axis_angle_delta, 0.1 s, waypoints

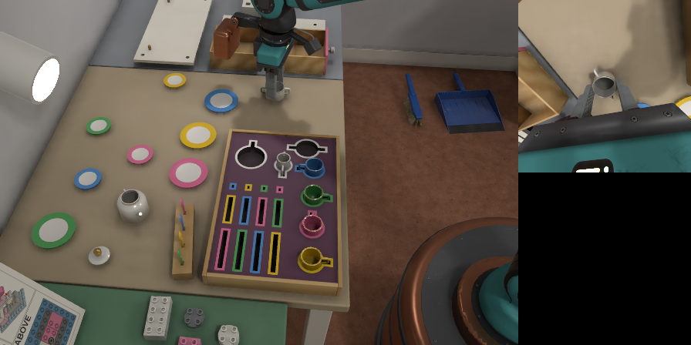R 632 -331 35, 0 0 -100, 21 98 0, 41. Camera 560 504 731, 8 -64 -77, -99 -12 0

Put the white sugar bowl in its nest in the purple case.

position: -1.3 2.8 2.6; rotation: -0.51 0.86 0.05 0.4; gripper: 3.2
